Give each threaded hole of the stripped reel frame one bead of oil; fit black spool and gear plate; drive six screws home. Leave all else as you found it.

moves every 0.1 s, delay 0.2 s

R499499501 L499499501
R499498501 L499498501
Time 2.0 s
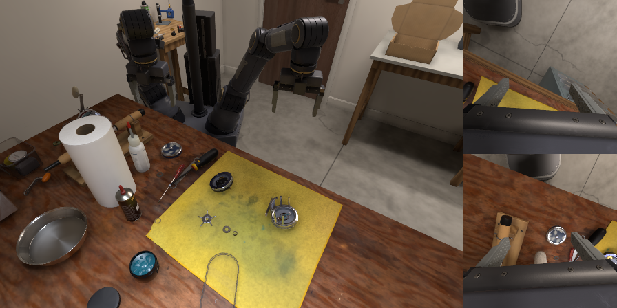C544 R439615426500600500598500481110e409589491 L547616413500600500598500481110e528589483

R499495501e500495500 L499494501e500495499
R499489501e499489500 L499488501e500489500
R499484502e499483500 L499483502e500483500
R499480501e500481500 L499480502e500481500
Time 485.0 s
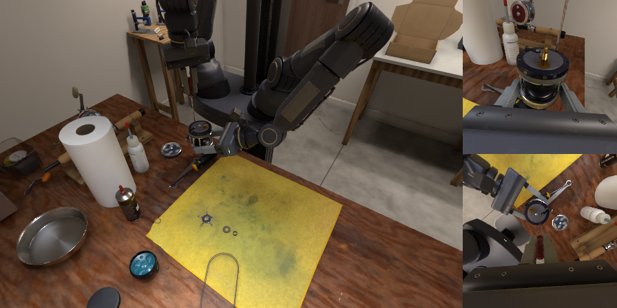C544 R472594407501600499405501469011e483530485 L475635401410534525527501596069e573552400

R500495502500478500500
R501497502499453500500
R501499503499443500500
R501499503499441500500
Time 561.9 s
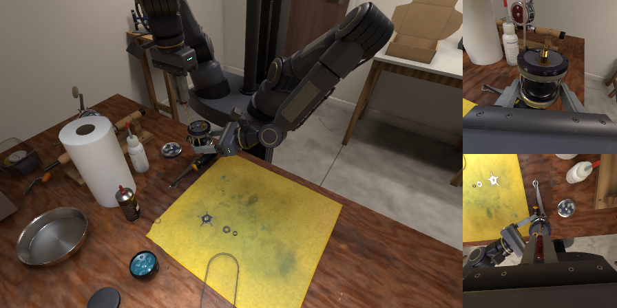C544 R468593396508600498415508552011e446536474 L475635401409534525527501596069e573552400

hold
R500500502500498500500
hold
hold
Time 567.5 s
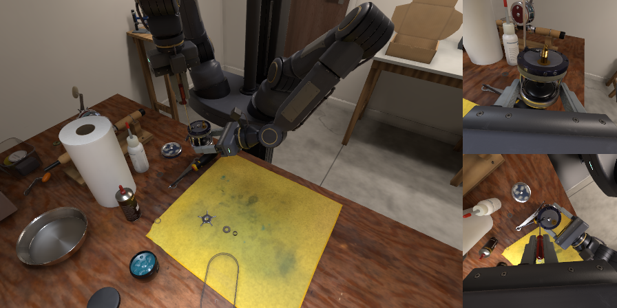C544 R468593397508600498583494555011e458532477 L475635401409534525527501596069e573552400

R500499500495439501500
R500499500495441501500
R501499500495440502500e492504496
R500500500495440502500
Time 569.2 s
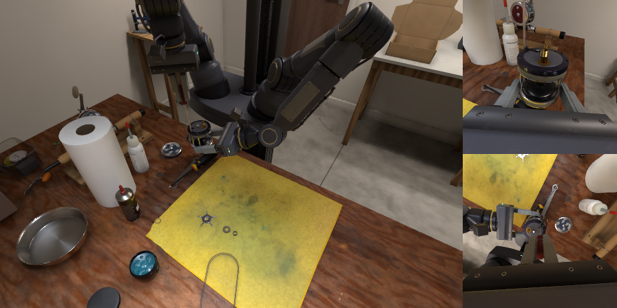C544 R468593396508600498400508500011e444537473 L475635401409534525527501596069e573552400

R498501502504557499500
R499501502505560499500
R499501502505560499500
R499501503505561499500
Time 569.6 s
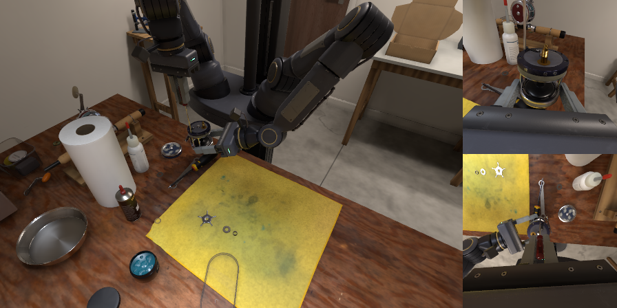C544 R468594396508600497417508555011e447535474 L475635401410534525527500596069e573552400

R499501504505560498500
R500501504505562498500
R500501504505562499500e516496502
R501501504505561499500e517497501
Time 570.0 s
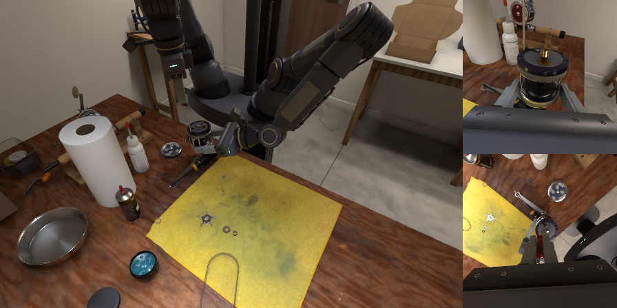C544 R467594396508600497490504599011e451534476 L475635402410534525527500596069e573552400

R501501504505560498500e515498500
R501501503505562498500
R501501503505561498500
R502501503505562498500
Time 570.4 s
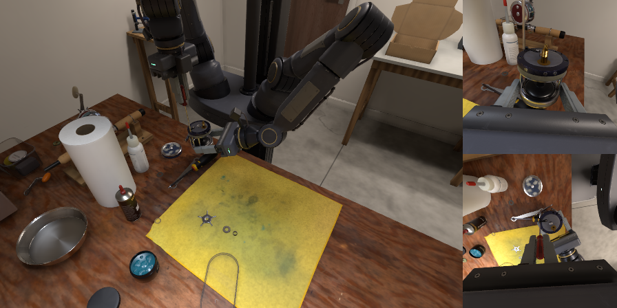C544 R468594397507600497572497570011e458532477 L475635402410534525527500596069e573552400

R502501502505560498500
R502501501505561498500
R502501501505560498500
R502501501505561498500e519502497
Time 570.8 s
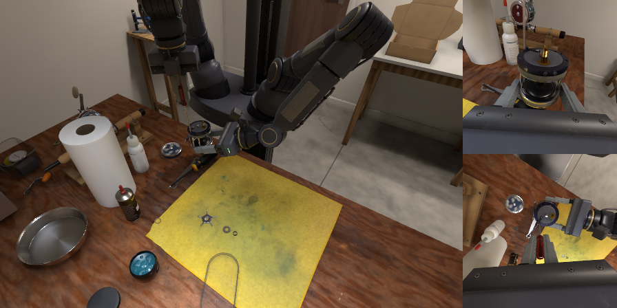C544 R468594397507600497599492486011e463532477 L475635402410534525527501596069e573552400

R502501501505560498500
R502501501505561498500
R501501500505562498500
R501501500504562498500
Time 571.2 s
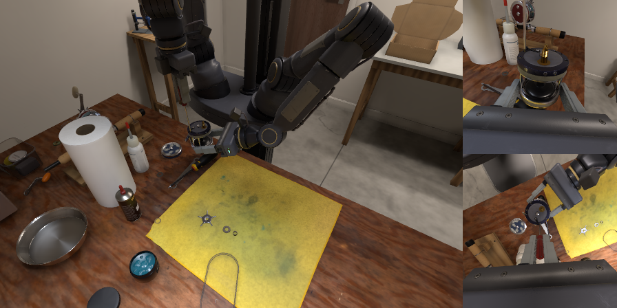C544 R469594397507600498552494415011e471532477 L475635401410534525527500596069e573552400

R501501500504560498500
R500501500504560498500
R500501500505561498500e519507493
R499501500505561498500
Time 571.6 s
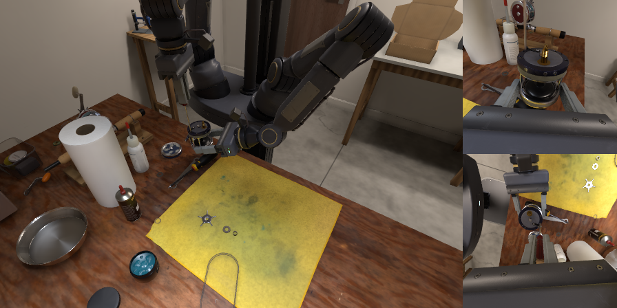C544 R469594396507600498465500406011e477534475 L475635401410534525527500596069e573552400

R499501500504561499500
R499501501504558499500
R499498502502537499500
R499495502500509499500
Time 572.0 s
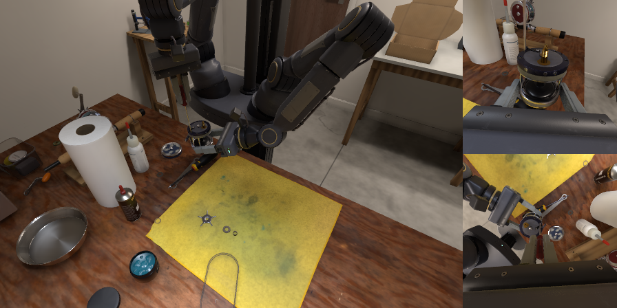C544 R469594396508600498406506468011e484536473 L475635401410534525527500596069e573552400

R500496502498478500500
R501498502497454501500
R501499502496442502500e488496503
R501499502495441501500
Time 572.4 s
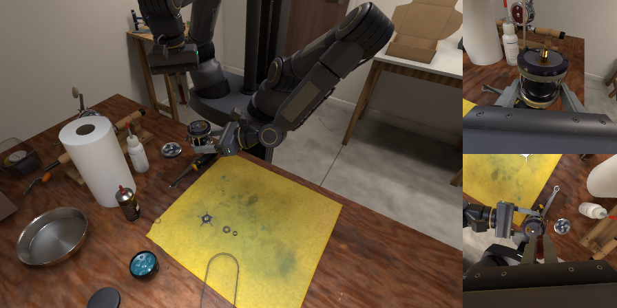C544 R468593396508600498401508486011e485536473 L475634401409534525527501596069e573552400

R501499503495440501500
R500499504495439501500
R500499504495440501500
R500499503495440501500
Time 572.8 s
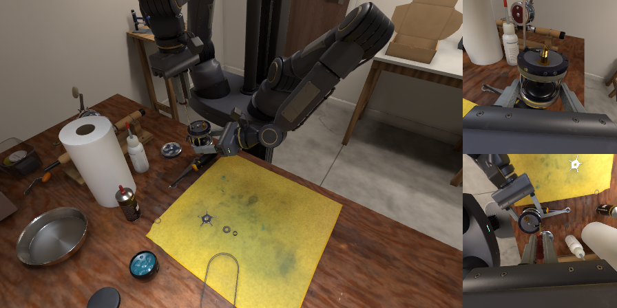C544 R469593396508600498448502415011e478534475 L475635401409534525527501596069e573552400

R500499503495439502500e487498502
R499499503495440502500
R499499503495439501500
R498499503496441501500
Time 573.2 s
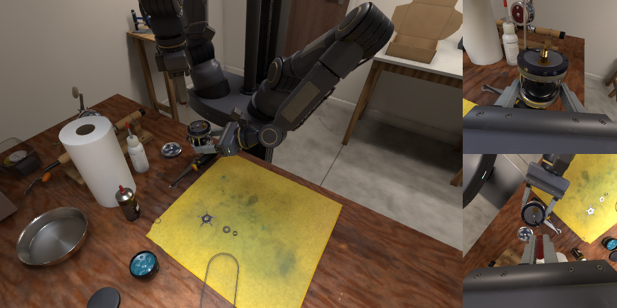C544 R469593397508600498533495406011e472532477 L475635401409534525527501596069e573552400

R498499502496440502500
R498500502495439502500
R498499501495441501500e488500500
R498499501495440501500
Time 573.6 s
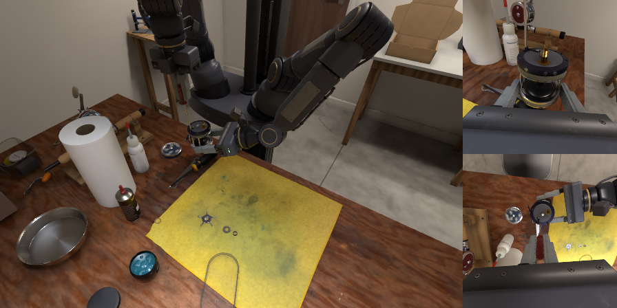C544 R468593397507600498595492469011e465532477 L475635401409534525527501596069e573552400

R499500501495441502500
R499500501495441502500
R499499501496440501500
R499499500496439501500
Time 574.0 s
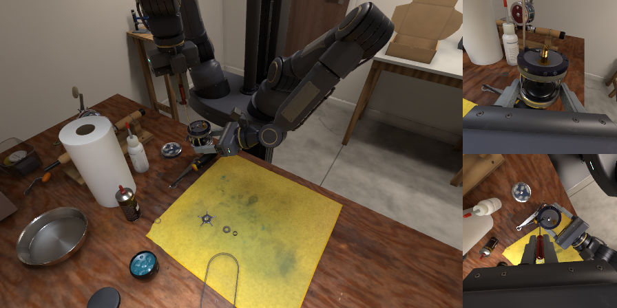C544 R468593397507600497584495554011e459532477 L475635401409534525527501596069e573552400

R499499500495440501500
R500499500495440501500
R500499500495439502500e492504496
R501499500495440502500
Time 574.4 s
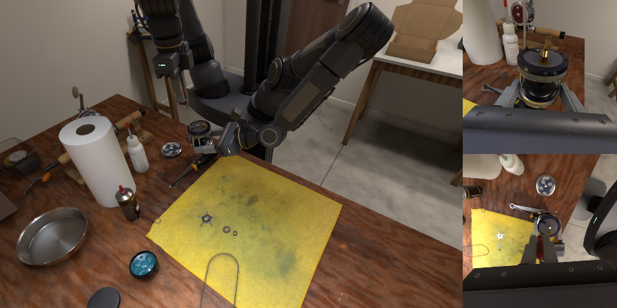C544 R467593396508600498511501599011e453533476 L475635401409534525527501596069e573552400

R501499501495440501500
R501499501495439501500
R501500501495440501500
R501499501496444501500
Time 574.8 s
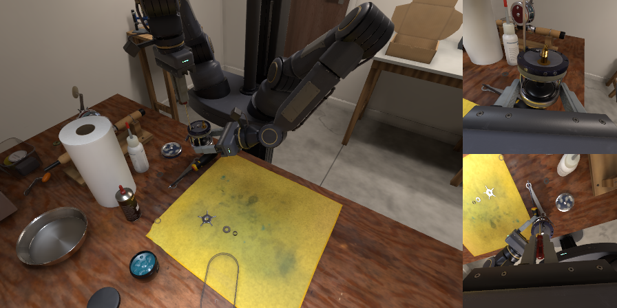C544 R468593396508600498428507569011e448535474 L475635401409534525527501596069e573552400

R501499501497465501500
hold
hold
R499499502500500500500
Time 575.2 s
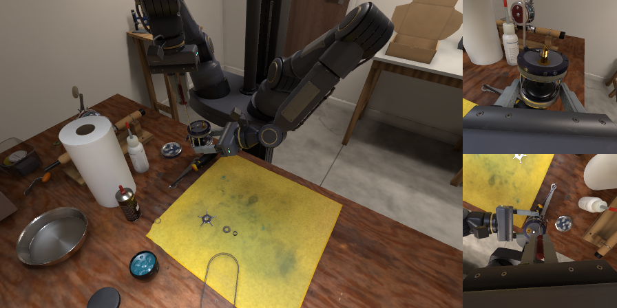C544 R468593395508600498400508502011e444537473 L475635401409534525527501596069e573552400

hold
hold
R500502502
R500505502500504500500
R499504502502525499500
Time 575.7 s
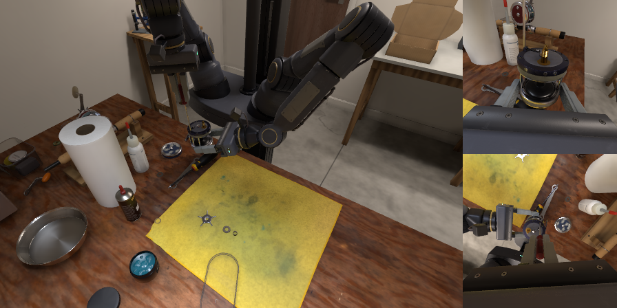C544 R468593395508600498400508500011e444537473 L475635401409534525527501596069e573552400

R498502502504547499500
R498501502505558499500e513495503
R498501503504560499500
R499501503505561499500
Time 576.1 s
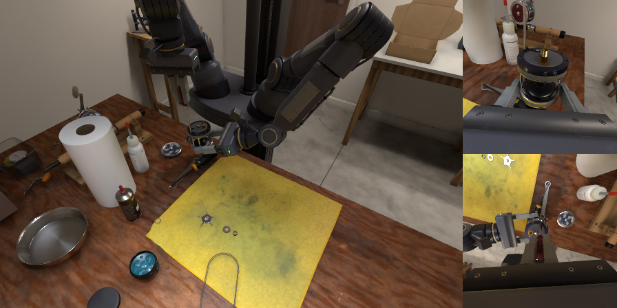C544 R468594396508600498407508536011e445536474 L475635401410534525527500596069e573552400

R499501503505561498500
R499501503505560498500
R499501504505561499500
R500501504505561499500
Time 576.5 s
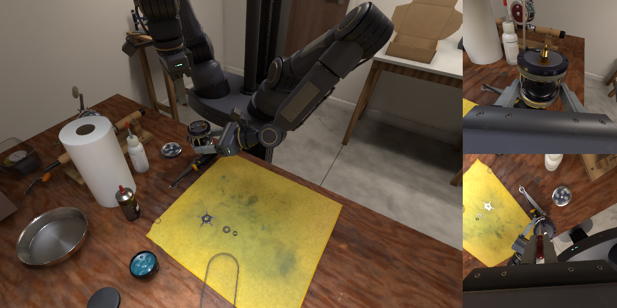C544 R467594396508600498468505595011e450534475 L475635401410534525527500596069e573552400

R501501504505562499500e516497501
R501501503505562498500e517498501
R501501503505561498500
R501501503505561498500
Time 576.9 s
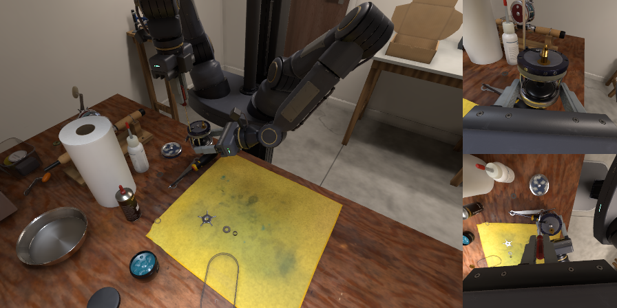C544 R467594397508600497554498584011e456532477 L475635402410534525527500596069e573552400

R502501503506562498500
R502501502506561498500
R502501501505560499500
R502501501505560499500e519501497
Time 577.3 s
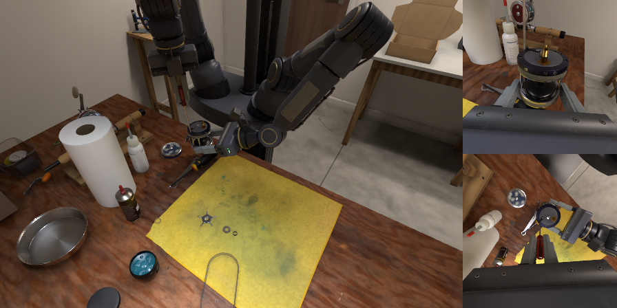C544 R468594397508600497599492509011e462532477 L475635402410534525527500596069e573552400

R502501501505562498500
R502501501505561498500
R501501501505561498500
R501501500505560498500
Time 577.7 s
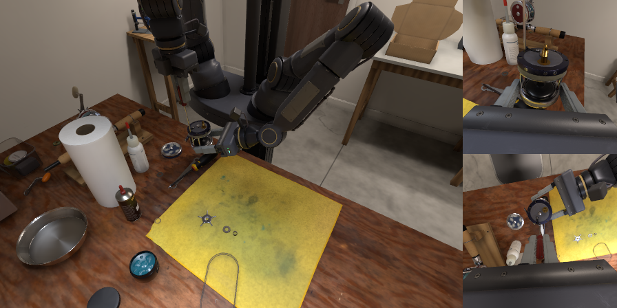C544 R468594397508600497569493428011e469532477 L475635401410534525527500596069e573552400

R501501500505560498500
R501501500505561499500e520506494
R500501500505561499500
R500501500505562498500
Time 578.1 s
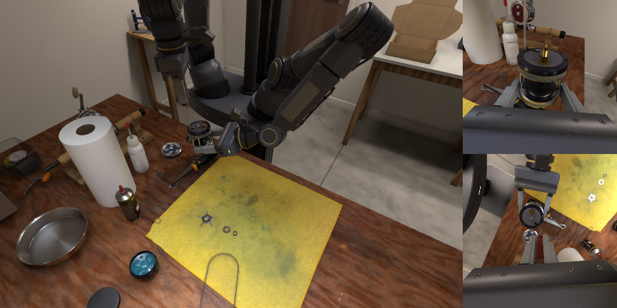C544 R469594396508600498487499401011e475533476 L475635401410534525527500596069e573552400

R499501501504562498500
R499501501504561499500
R499501501504556499500e517509493
R499498501503535499500
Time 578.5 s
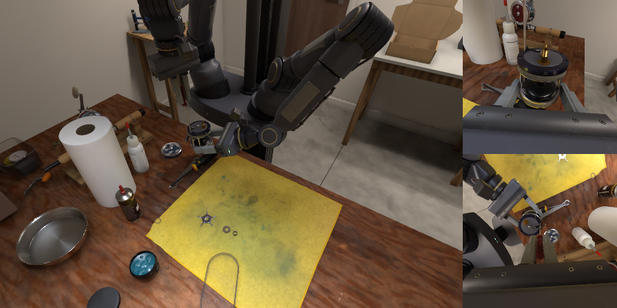C544 R468594396508600498414506449011e482535474 L475635401410534525527500596069e573552400

R499495501501509500500
R500496502498478500500
R501498502496453501500
R501499503495443501500
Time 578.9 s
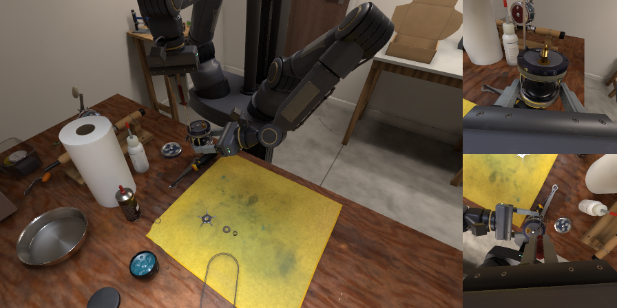C544 R468593396508600498400508498011e486537472 L475634401409534525527501596069e573552400

R501499503495441501500
R501499503495441501500
R501499503495440502500e487496503
R500499503495441502500
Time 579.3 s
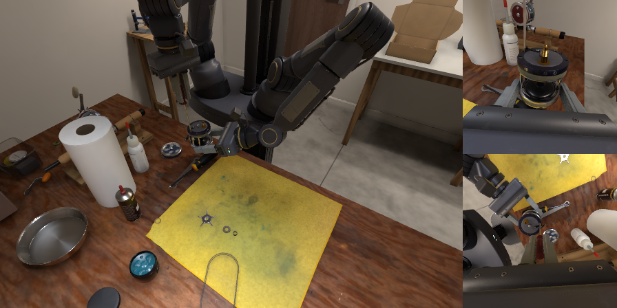C544 R468593396508600498431504428011e480534474 L475634401409534525527501596069e573552400

R500499503495439501500
R499499503496441501500
R499499503495441501500
R499499503495440501500e487498502
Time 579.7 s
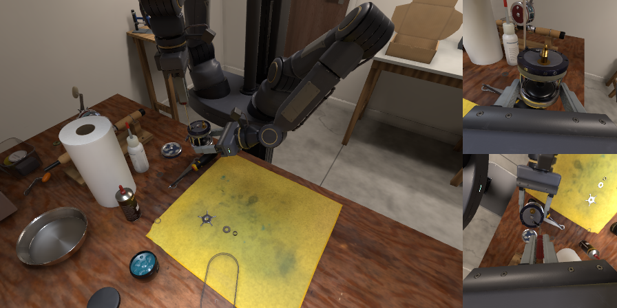C544 R469593397508600498514497401011e473533476 L475635401409534525527501596069e573552400

R498499503495440502500
R498499503495440502500
R498500502495441501500
R498500502495439501500
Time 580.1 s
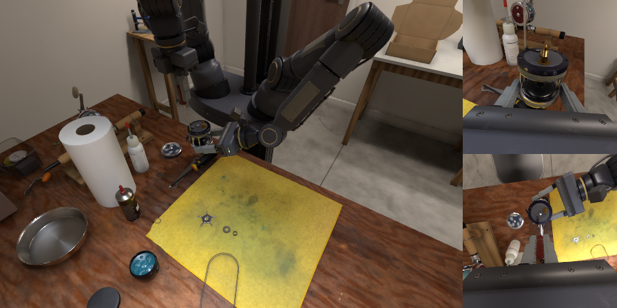C544 R468593397508600498585492449011e467532477 L475634401409534525527501596069e573552400

R498499501495440502500
R498499501495440502500
R499499501496441502500
R499499500495439501500e490503497
